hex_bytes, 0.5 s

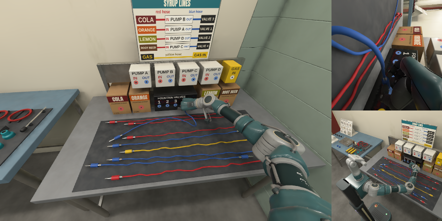R 123 526 629, -7 68 73, -100 -1 -10, 5, tips 18 32 107, 18 60 109, 6 45 63, -10 42 56, -22 42 51. Base. Head -6 41. Camera 567, 0 66 75, 100 0 0

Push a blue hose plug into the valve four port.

7F67F980D800800800FFF80080080080080B811800800800800800800800800800800800800800800
